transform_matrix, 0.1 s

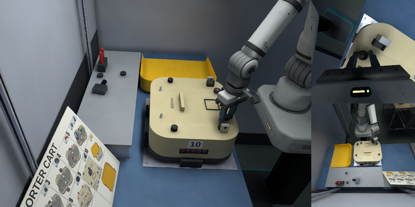R 375 161 156, 0 0 -100, 84 55 0, 35. Base. Camera 664 857 769, -3 -78 -63, -100 -1 6
matrix: -0.548 0.836 0.004 0.375 0.836 0.548 0.000 0.161 -0.002 0.003 -1.000 0.156; gripper: 0.035
base: 0.000 0.000 0.000

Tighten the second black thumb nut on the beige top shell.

matrix: -0.901 0.434 0.004 0.375 0.434 0.901 0.002 0.161 -0.002 0.003 -1.000 0.157
